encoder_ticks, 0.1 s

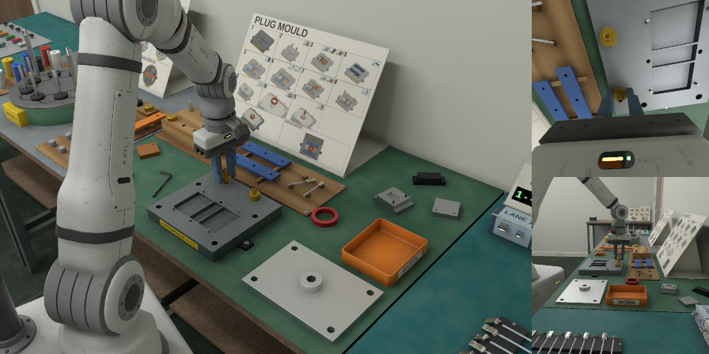R joints -39 22 114 0 44 -59, 426 291 50, 0 0 -100, -99 -14 0, 23. Torso joints 365. Camera -23 -626 729, 43 71 -56, 84 -54 -4
1608,2294,3348,2043,2550,1376,23,365

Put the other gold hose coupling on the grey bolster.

1608,2300,3351,2043,2541,1376,0,365
